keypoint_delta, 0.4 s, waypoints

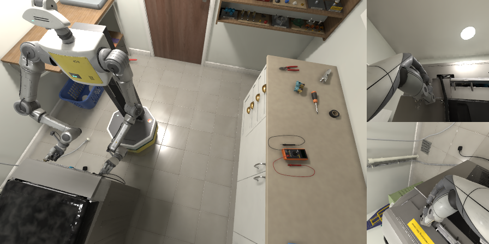R -900 1102 246, -50 -8 -86, -40 91 14, 4, tips 17 35 122, 19 65 123, 7 47 80, -11 43 72. L -523 1101 160, -51 -8 -86, -40 91 15, 5, tips 17 -35 122, 18 -66 124, 7 -47 80, -11 -43 71. Base. Camera 1090, 1 90 44, 100 -1 0

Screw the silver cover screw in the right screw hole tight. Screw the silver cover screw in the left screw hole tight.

R499500501501500500502501500t500500500i500499500m500500500r500500500 L500499500500506499504498497t500500500i500501500m500500500r500500500
